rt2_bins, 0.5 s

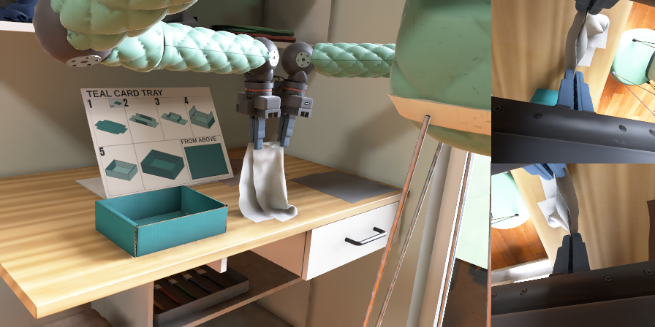R 618 -315 974, 1 14 -99, 99 -17 -1, 3. L 632 -225 976, -2 -5 -100, -98 19 1, 2. Base. Camera -83 670 1221, 62 -74 -25, -75 -65 7

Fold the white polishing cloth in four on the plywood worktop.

0 161 123 94 128 128 128 255 161 124 94 128 128 128 255 128 128 128
